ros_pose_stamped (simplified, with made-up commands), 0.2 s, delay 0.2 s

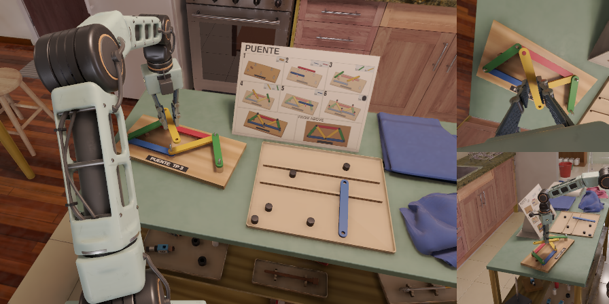R 607 24 116, 0 0 -100, 36 -93 0, 20. Base. Camera -128 -148 748, 69 0 -72, 0 -100 0
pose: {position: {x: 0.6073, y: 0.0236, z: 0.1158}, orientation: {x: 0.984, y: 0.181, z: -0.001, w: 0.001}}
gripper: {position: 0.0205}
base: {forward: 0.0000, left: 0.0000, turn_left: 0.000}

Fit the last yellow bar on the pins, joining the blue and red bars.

pose: {position: {x: 0.6181, y: 0.0477, z: 0.1030}, orientation: {x: 0.983, y: 0.186, z: 0.002, w: 0.001}}
gripper: {position: 0.0000}
